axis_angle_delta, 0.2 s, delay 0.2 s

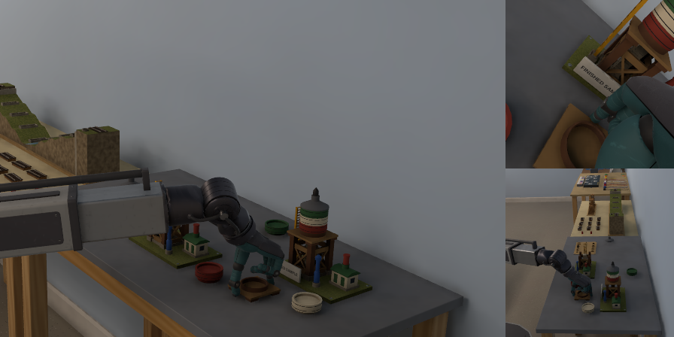R 662 -342 14, -1 1 -100, 99 -14 -1, 45, tips 15 0 122, 15 86 123, 7 34 77, -8 29 70, -17 31 62. Base. Camera -386 -1318 678, 69 66 -28, 70 -71 5

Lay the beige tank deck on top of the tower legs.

position: 0.0 0.5 1.9; rotation: -0.17 -0.99 0.04 0.7; gripper: 3.0; thumb: 0.0 0.9 0.0; index: 0.1 -1.2 0.0; middle: 0.0 0.0 -0.3; ring: 0.0 0.0 -0.4; little: 0.1 0.0 -0.2
base: 0.0 0.0 0.0
